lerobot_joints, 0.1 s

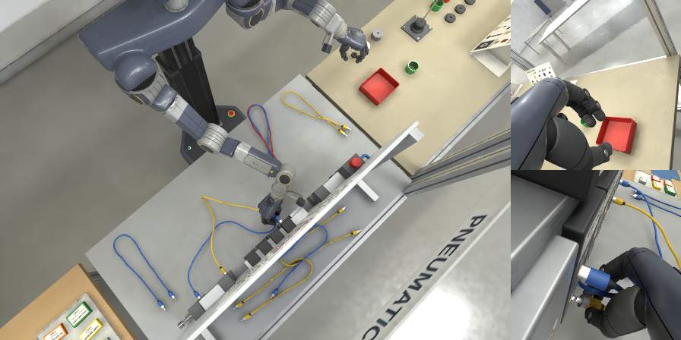R joints -19 50 -3 36 -41 -85 124, 649 -151 911, 36 -4 -93, -3 -100 3, 9, tips 11 35 124, 24 56 126, 7 61 126, -10 43 56, -22 42 51. L joints 92 61 -66 123 35 -91 44, 410 452 1152, 17 13 -98, -77 -60 -21, 27, tips 15 -26 124, 23 -68 125, 6 -68 125, -10 -40 66, -22 -39 60. Torso joints 691. Base. Camera 672 -278 2173, -18 16 -97, 67 74 0
{"right_j1.pos": -19.4, "right_j2.pos": 49.5, "right_j3.pos": -3.3, "right_j4.pos": 35.6, "right_j5.pos": -41.2, "right_j6.pos": -85.4, "right_j7.pos": 124.0, "right_grip.pos": 9, "right_thumb_x.pos": 11.2, "right_thumb_y.pos": 34.9, "right_thumb_z.pos": 123.9, "right_index_x.pos": 24.1, "right_index_y.pos": 56.3, "right_index_z.pos": 125.5, "right_middle_x.pos": 7.4, "right_middle_y.pos": 60.8, "right_middle_z.pos": 125.5, "right_ring_x.pos": -10.4, "right_ring_y.pos": 42.8, "right_ring_z.pos": 55.8, "right_little_x.pos": -21.9, "right_little_y.pos": 41.6, "right_little_z.pos": 50.6, "left_j1.pos": 92.4, "left_j2.pos": 60.7, "left_j3.pos": -66.0, "left_j4.pos": 122.7, "left_j5.pos": 35.4, "left_j6.pos": -91.3, "left_j7.pos": 43.8, "left_grip.pos": 28, "left_thumb_x.pos": 14.9, "left_thumb_y.pos": -25.8, "left_thumb_z.pos": 124.1, "left_index_x.pos": 23.3, "left_index_y.pos": -68.0, "left_index_z.pos": 125.3, "left_middle_x.pos": 6.4, "left_middle_y.pos": -68.0, "left_middle_z.pos": 125.2, "left_ring_x.pos": -9.7, "left_ring_y.pos": -40.5, "left_ring_z.pos": 65.7, "left_little_x.pos": -21.6, "left_little_y.pos": -39.3, "left_little_z.pos": 60.0, "t1.pos": 691.4, "forward.pos": 0.0, "left.pos": 0.0, "turn_left.pos": 0.0}

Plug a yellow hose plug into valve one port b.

{"right_j1.pos": -19.3, "right_j2.pos": 50.4, "right_j3.pos": -3.3, "right_j4.pos": 34.1, "right_j5.pos": -41.1, "right_j6.pos": -84.8, "right_j7.pos": 124.3, "right_grip.pos": 0, "right_thumb_x.pos": 17.7, "right_thumb_y.pos": 60.6, "right_thumb_z.pos": 113.9, "right_index_x.pos": 21.5, "right_index_y.pos": 44.7, "right_index_z.pos": 120.9, "right_middle_x.pos": 5.9, "right_middle_y.pos": 48.2, "right_middle_z.pos": 119.9, "right_ring_x.pos": -10.6, "right_ring_y.pos": 43.1, "right_ring_z.pos": 55.6, "right_little_x.pos": -21.5, "right_little_y.pos": 41.6, "right_little_z.pos": 50.6, "left_j1.pos": 92.3, "left_j2.pos": 60.8, "left_j3.pos": -66.0, "left_j4.pos": 122.5, "left_j5.pos": 35.4, "left_j6.pos": -91.3, "left_j7.pos": 43.9, "left_grip.pos": 28, "left_thumb_x.pos": 15.3, "left_thumb_y.pos": -25.8, "left_thumb_z.pos": 123.8, "left_index_x.pos": 23.5, "left_index_y.pos": -68.5, "left_index_z.pos": 125.0, "left_middle_x.pos": 6.3, "left_middle_y.pos": -68.8, "left_middle_z.pos": 124.8, "left_ring_x.pos": -9.7, "left_ring_y.pos": -40.6, "left_ring_z.pos": 65.7, "left_little_x.pos": -21.4, "left_little_y.pos": -39.3, "left_little_z.pos": 60.1, "t1.pos": 691.3, "forward.pos": -0.2, "left.pos": -0.1, "turn_left.pos": 0.0}
